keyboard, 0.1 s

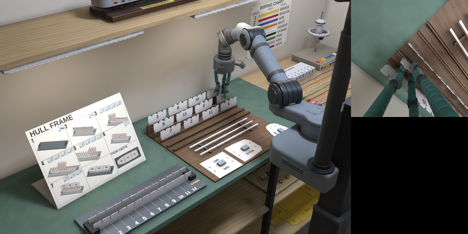R 236 1048 1908, 0 100 0, 65 0 -76, 25. Base. Camera 1125, 0 53 85, 100 -1 0

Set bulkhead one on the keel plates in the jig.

> f1
